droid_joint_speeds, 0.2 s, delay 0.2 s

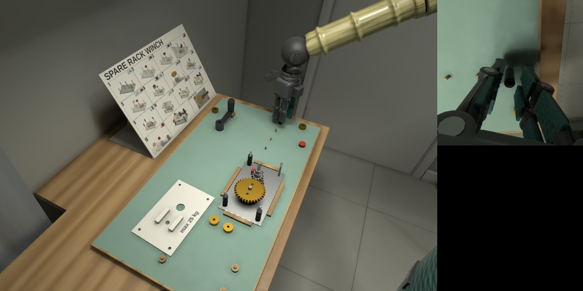R joints 138 43 27 107 -62 -60 42, 712 -334 63, 0 0 -100, -9 -100 0, 25. Torso joints 523. Camera 308 439 701, 49 -54 -69, -73 -69 2

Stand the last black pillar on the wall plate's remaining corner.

[0.00, 0.00, 0.00, 0.00, 0.00, 0.00, 0.00, 0.77, 0.000]
